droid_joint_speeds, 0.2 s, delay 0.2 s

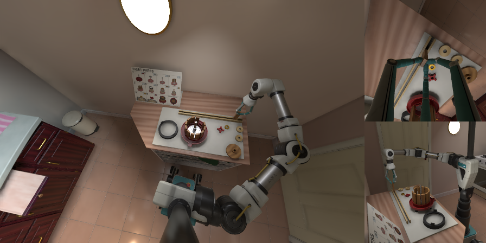R joints 105 40 -93 61 -85 97 14, 675 -276 143, 0 0 -100, -99 -11 0, 6, tips 0 -14 199, 5 5 197, -5 5 197. Torso joints 301. Base. Camera 104 9 946, 43 13 -90, 28 -96 -1

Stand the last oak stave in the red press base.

[0.07, -0.06, 0.08, 0.48, 0.11, 0.06, 1.06, 1.00, 0.000, 0.000, 0.000, 0.000, 0.000, 0.000, 0.000, 0.000, 0.000, 0.000, 0.000, 0.000, 0.00]
